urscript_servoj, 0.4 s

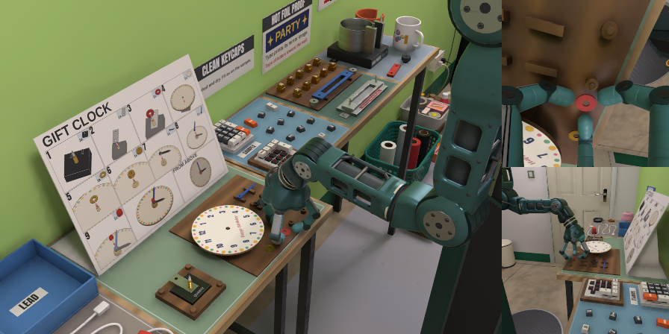R joints 68 -7 99 -8 -53 -168, 192 -308 -2, 0 0 -100, -21 98 0, 31, tips 0 -23 136, 21 12 136, -21 12 136. Torso joints 815. Base. Camera 674 491 852, -36 -72 -59, -89 45 0
servoj([1.1863, -0.1186, 1.7337, -0.1342, -0.9266, -2.9279])
rq_move(202)
set_thumb([0.000, -0.023, 0.136])
set_index([0.021, 0.012, 0.136])
set_middle([-0.021, 0.012, 0.136])
set_torso([0.815])
set_base([0.000, 0.000, 0.0000])

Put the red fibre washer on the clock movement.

servoj([1.1861, -0.1184, 1.7303, -0.1344, -0.9255, -2.9275])
rq_move(223)
set_thumb([0.000, -0.017, 0.137])
set_index([0.014, 0.009, 0.137])
set_middle([-0.014, 0.009, 0.137])
set_base([0.000, 0.000, 0.0005])
